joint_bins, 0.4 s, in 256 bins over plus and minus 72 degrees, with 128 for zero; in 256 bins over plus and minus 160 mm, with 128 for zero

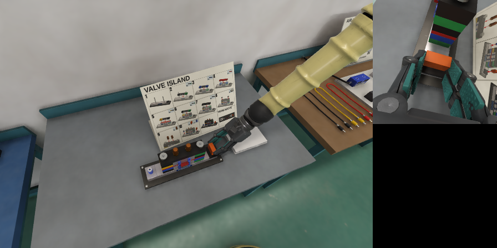R joints 146 46 -14 125 -121 14 29, 587 -380 906, 39 50 -77, 80 -61 0, 41. Torso joints 685. Base. Camera 527 -21 1544, 30 -49 -82, -85 -53 2

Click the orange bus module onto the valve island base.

125 131 131 127 126 125 128 71 128 128 128 128
